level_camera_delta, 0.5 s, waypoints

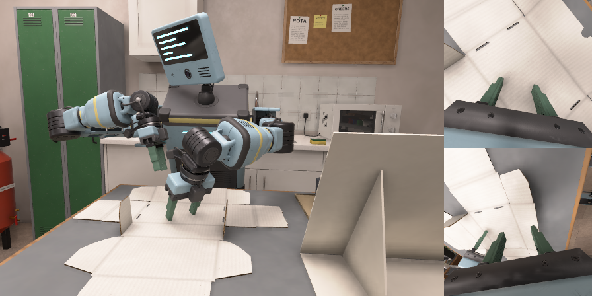R -187 196 864, 28 93 -23, 12 20 97, 52. L -100 283 715, -27 89 36, 80 0 61, 60. Base. Camera 300, 0 15 99, 100 -2 0

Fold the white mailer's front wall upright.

R563544520478503527523 L498512502500500500501
